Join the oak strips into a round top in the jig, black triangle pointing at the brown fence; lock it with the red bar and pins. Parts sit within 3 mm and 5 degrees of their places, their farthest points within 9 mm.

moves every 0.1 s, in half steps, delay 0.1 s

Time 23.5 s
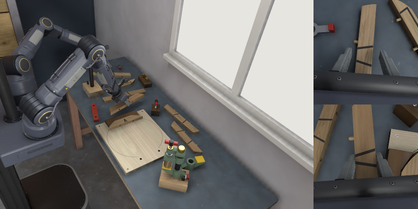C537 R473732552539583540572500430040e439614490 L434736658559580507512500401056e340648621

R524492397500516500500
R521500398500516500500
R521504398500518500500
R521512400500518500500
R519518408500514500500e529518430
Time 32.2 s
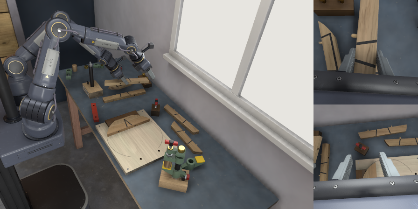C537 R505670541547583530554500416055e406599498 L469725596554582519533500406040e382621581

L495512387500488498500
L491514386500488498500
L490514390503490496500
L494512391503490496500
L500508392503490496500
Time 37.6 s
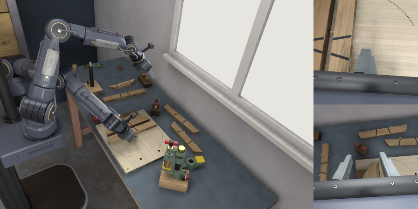C537 R505670541547583530554500416055e406599498 L490742494547579539555509417000e402655503

L486498520
L489498516
L491498514e503488513
L491498512
L491498514
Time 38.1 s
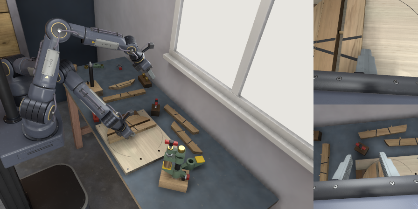C537 R505670541547583530554500416055e406599498 L487742499547579539554508416000e402650505

R496498501 L488502520
L484504527
L479508532
L478510536
L480512539
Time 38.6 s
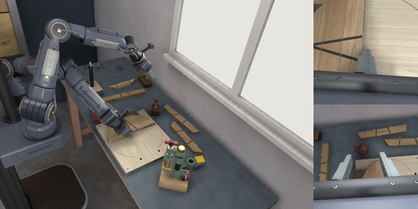C537 R505670540547583530554500416055e406599498 L486742501549579536553506415000e401646506

L477512542
hold
L477514542
hold
hold
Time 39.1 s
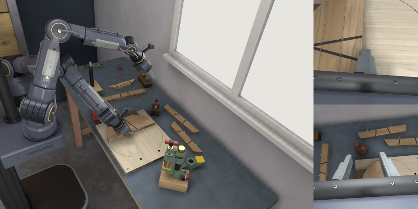C537 R505670540547583530554500416055e406599498 L486742501551579534552503414000e400644506

L488506518
L499498496
L505480487
L507460485
L502454498502502500500
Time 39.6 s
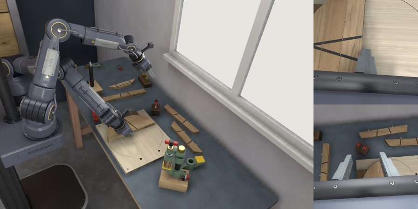C537 R504670542547583530555500416055e406599498 L487739501548579538554508416000e401647506

L495462523500504500540
L489470563500508502540
L483480592498514502540
L480488606498516502540
L478490606498516502540
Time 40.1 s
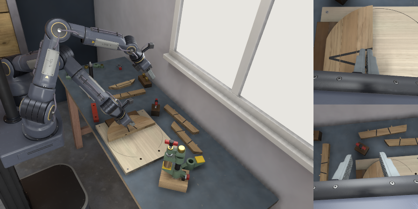C537 R505670541547583530554500416055e406599498 L485731514550580533547507412017e399632516

L478492606498518502535
L480490608498520500500e494462578
L480490606498522500500e493468584
L478490608498522502500e489472592
L478490604498524502500
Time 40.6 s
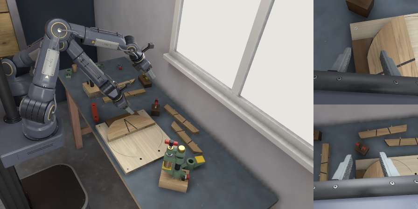C537 R505670541547583530554500416055e406599498 L480729544555581522530506405059e396621537

R495500503 L480488604498526502500
R487512516 L481488602498528502500
R475530534 L480488604498530502500
R461548551500502500500 L476488603498530500500e434534680
R452562564500504498500 L471486608498530500500e421548665
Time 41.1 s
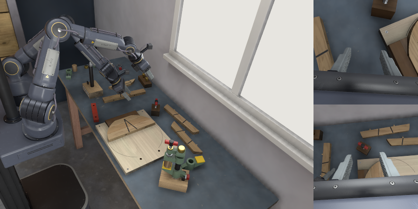C537 R502675546547583530554500416055e404601502 L475726572557582505504504400059e385623580

R448566571500504498500 L466486603498532502500e411562651
R449568569500504498500 L461486600498532500500e405574633
R449572569 L453488598498530500500e403578611
R449574567502504500500 L446490595500528500500e408574587
R452572564 L440490592500526500500
